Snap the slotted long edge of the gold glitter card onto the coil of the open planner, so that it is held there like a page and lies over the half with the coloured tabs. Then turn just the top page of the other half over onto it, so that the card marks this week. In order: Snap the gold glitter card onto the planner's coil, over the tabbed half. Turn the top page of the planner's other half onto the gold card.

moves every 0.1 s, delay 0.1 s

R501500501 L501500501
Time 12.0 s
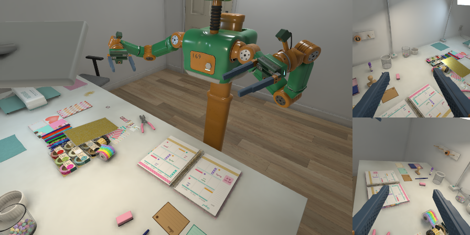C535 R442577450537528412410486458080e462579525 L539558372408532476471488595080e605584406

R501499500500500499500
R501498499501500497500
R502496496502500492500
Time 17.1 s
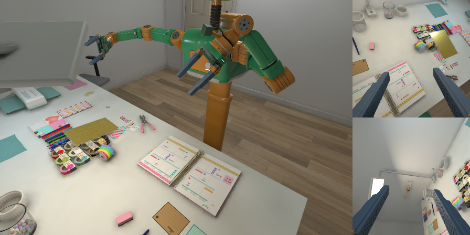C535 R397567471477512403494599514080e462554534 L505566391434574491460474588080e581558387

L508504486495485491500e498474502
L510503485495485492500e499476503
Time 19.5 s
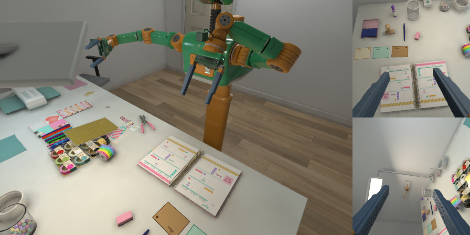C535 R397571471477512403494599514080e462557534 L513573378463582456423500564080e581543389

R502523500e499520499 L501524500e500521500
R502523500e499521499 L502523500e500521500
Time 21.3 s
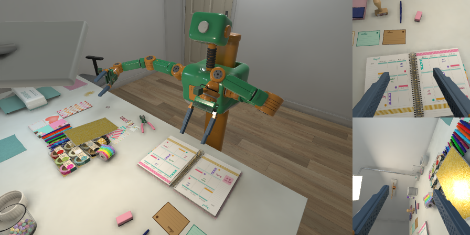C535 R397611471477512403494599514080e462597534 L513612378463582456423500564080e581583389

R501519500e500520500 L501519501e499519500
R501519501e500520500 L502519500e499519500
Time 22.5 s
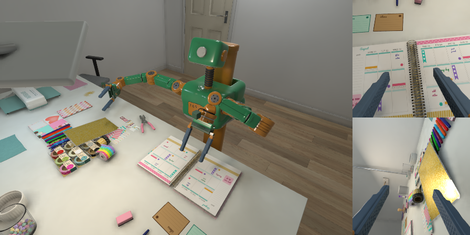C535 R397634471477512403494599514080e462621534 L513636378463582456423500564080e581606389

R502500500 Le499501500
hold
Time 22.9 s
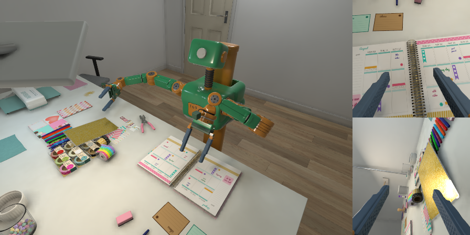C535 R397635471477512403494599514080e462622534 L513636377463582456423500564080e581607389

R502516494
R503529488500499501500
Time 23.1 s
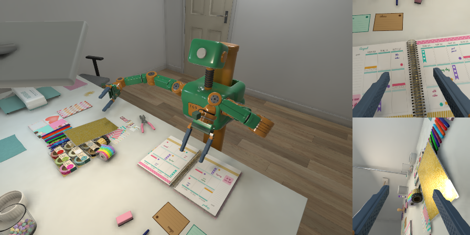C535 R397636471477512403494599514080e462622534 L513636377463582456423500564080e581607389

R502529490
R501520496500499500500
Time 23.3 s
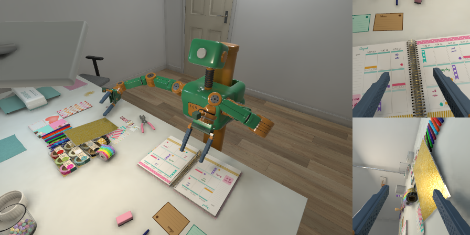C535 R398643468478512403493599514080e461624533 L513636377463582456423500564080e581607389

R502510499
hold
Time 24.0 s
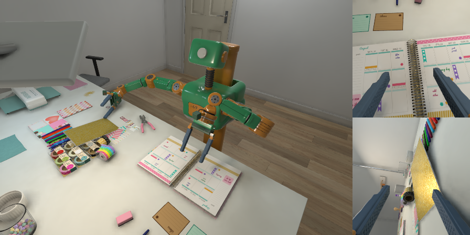C535 R399645468477510403493599512079e461624533 L514636377463582456423500564080e581607389

R519502509502507499500
R520502508501507499500
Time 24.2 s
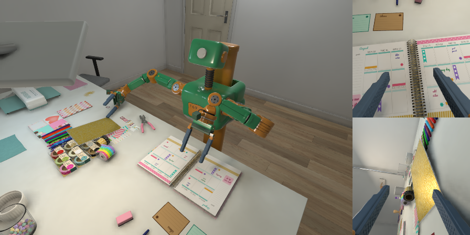C535 R402645470472511405493599513079e465618537 L514636377463582456423500564080e581607389

R518502507501506499500
R509497506501504499500
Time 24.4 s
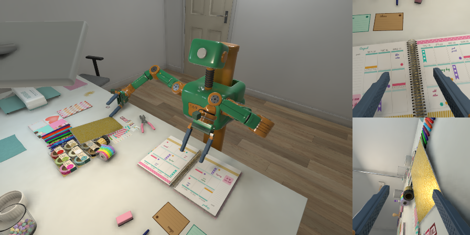C535 R406645471467511406494599513079e469613540 L514636377463582456423500564080e581607389

R497493504
R478494497499502497500
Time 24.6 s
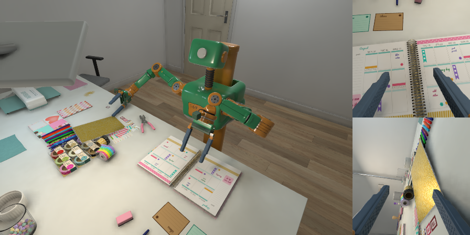C535 R408645473463511408495599514080e472611542 L514636377463582456423500564080e581607389

R463499491498505495500
R456501486498506495500
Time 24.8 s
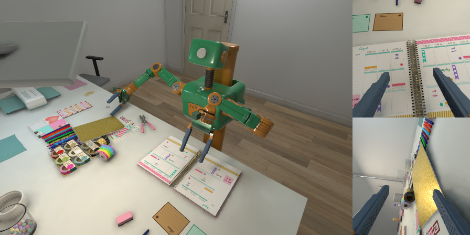C535 R404643472462512408497599514080e470612541 L513636378463582456423500564080e581607389

R456502484498506496500
R458503482498505497500
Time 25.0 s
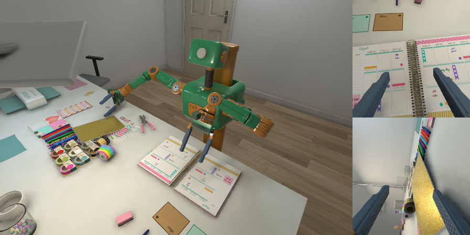C535 R395644469460512409502599513080e465617537 L513636377463582456423500564080e581607389

R462505480498504498500
R476504486
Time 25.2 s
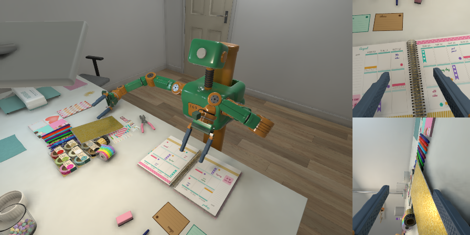C535 R388645466458512410504599512080e460626532 L513636377463582456423500564080e581607389

R491502493
L500501500
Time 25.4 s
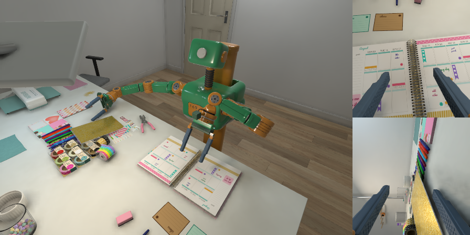C535 R380645462456511411505599510079e456633524 L514636378463581455423500564080e581607389

hold
R501501500
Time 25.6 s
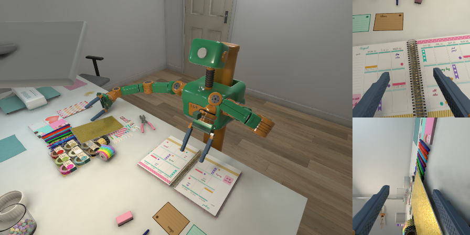C535 R380645462456512411505599510079e456633524 L514636378463581456423500564080e581607389

R513495509501499501500
R529489518501495502500
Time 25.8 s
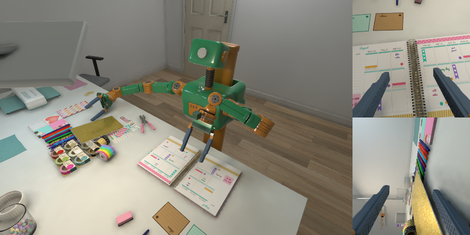C535 R380645462455512411505599510079e456633524 L514636378463582456423500564080e581607389

R543488520501491504500
R548494517502489505500e516461519 L503499501
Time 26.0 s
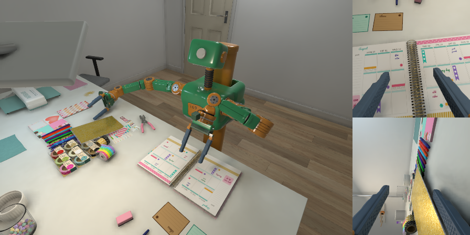C535 R385644466458512410504599511080e460627531 L513637377463582456423500564080e581607389

R544499514502489504500
R538502512501490503500
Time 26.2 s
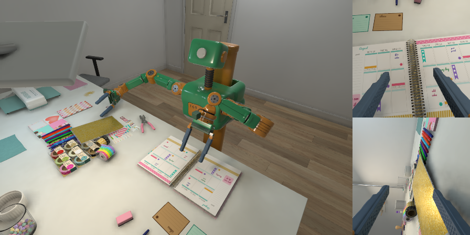C535 R392643469462512408501599513080e463617536 L513636378463582456423500564080e581607389

R524507508500493502500
R512509503500496501500
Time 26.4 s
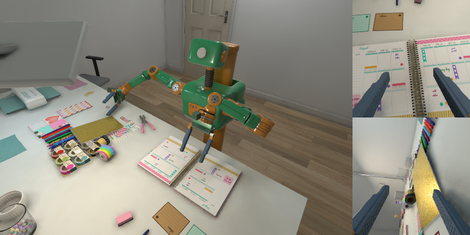C535 R401643472469512406498599514080e466614538 L514636378463582456423500564080e581607389

R505507500
hold
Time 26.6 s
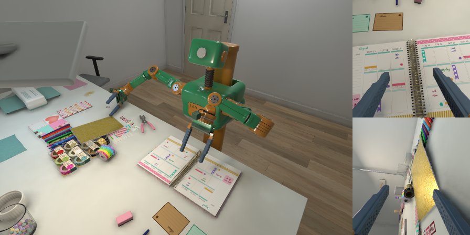C535 R405645473472512405496599513080e466614538 L513636378463582456423500564080e581607389

R502503500
hold
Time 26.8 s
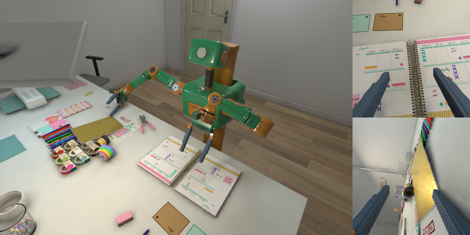C535 R405645473473511404495599513079e466614538 L514636378463582456423500564080e581607389

hold
R505503496501502500500
R510503492501504500500
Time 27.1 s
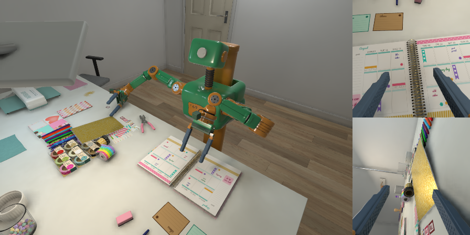C535 R405645473473511404495599513079e466614538 L514636378463582456423500564080e581607389

R513503491501504499500
R511502492501504498500
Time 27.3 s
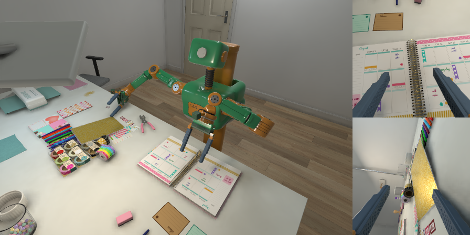C535 R407645472470511405495599513079e467612539 L514636378463582456423500564080e581607389

R505497496
R496493500501501499500
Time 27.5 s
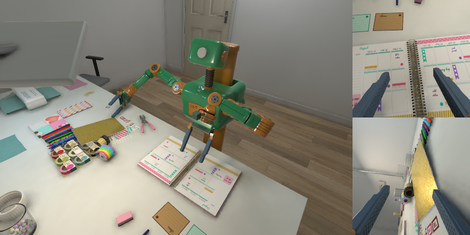C535 R409645470467511406496599513079e469610540 L514636378463582456423500564080e581607389

R478494496499504498500
R462498490498507496500
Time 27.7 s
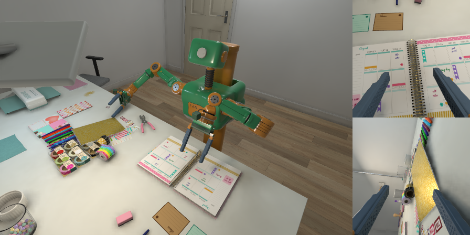C535 R409644470467512406497599514080e470610540 L513636377463582456423500564080e581607389

R455501485498508496500
R455502484498508496500
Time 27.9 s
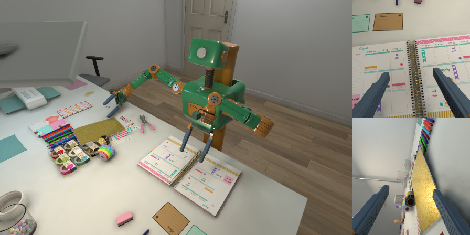C535 R400644467463512408500599513080e466614538 L513636378463582456423500564080e581607389

R459503483498507497500
R462504482499505499500
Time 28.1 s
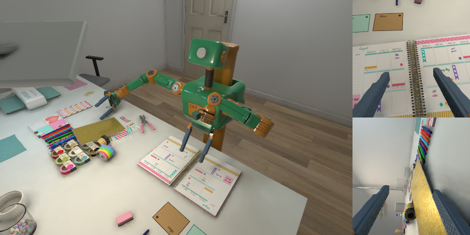C535 R391644463459512410504599512080e461621534 L513636377463582456423500564080e581607389

R473503484
R489502490
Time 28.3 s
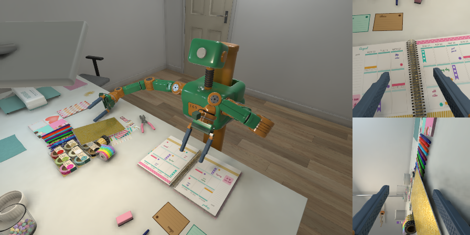C535 R382645460456512411505599511080e458632527 L513636378463582456423500564080e581607389

hold
R499502498500501500500
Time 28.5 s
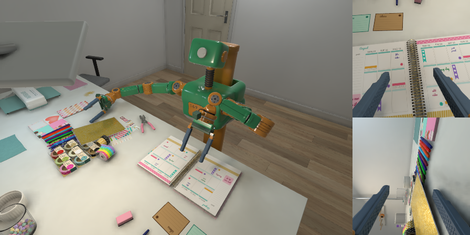C535 R380645458455512411505599511079e456634523 L514636378463581456423500564080e581607389

hold
L499500500500500500487
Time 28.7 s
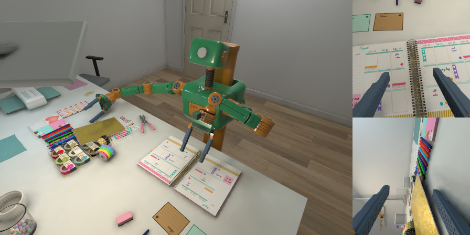C535 R380645458455512412505599511079e456634523 L514636378463582456423500564080e581607389

R496502490500501500500 L487502508499503502500
R490502477500502500500 L468504522497509505485
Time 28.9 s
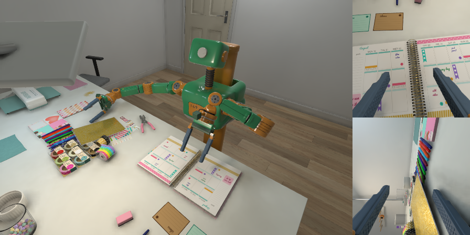C535 R380645458455512412505599511079e456634523 L514636378463582456423500564070e581607389

R488502471 L454506530496513507500
R488502473500501500500 L450507532496514508487
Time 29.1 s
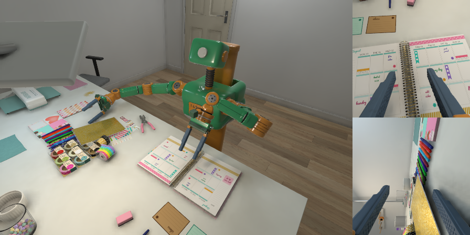C535 R378645454453512413506599511079e455635519 L508637382458579456427499568055e577607389

R491502480 L451506533497514508500
R494502485 L452506533497514508487
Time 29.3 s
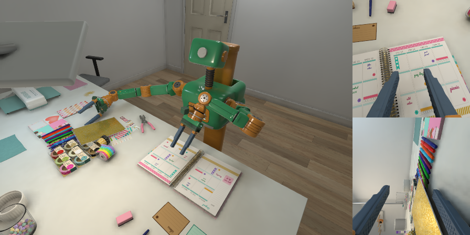C535 R375645449452512413506599511079e453635513 L497638389449575458434498575042e570607389

R498498490499499504500 L451506533497515509500
R503491494499499508500 L452505534497515509488
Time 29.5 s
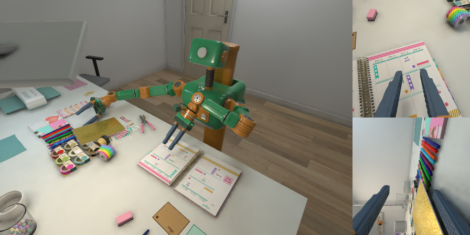C535 R374645446452512413506599511079e452634509 L487639397441571462442496582029e562608390

R507484497498498513500 L452505535496515509500
R511480501496497517484 L454504536496515509491e470507512
